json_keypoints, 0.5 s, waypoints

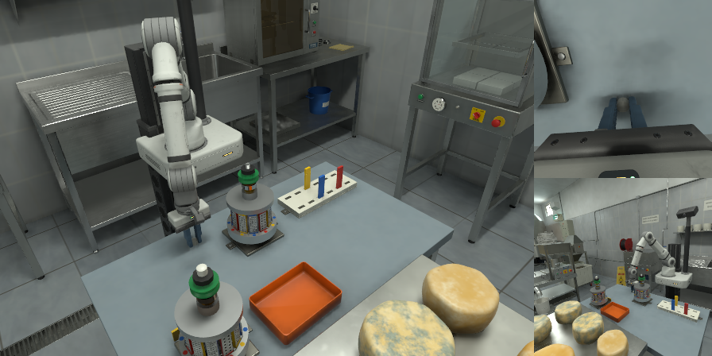R 462 -218 13, -1 0 -100, -4 -100 0, 19. Base. Camera 1273 -573 777, -66 52 -54, 64 77 -4
{"arm": {"points": [462.4, -218.2, 132.7, 462.4, -198.3, 12.8, 460.7, -237.3, 12.7]}, "base": [0.0, 0.0, 0.000]}

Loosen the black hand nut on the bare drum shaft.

{"arm": {"points": [463.0, -218.1, 132.5, 462.9, -188.9, 12.5, 460.4, -246.8, 12.5]}, "base": [-0.5, 0.0, 0.001]}
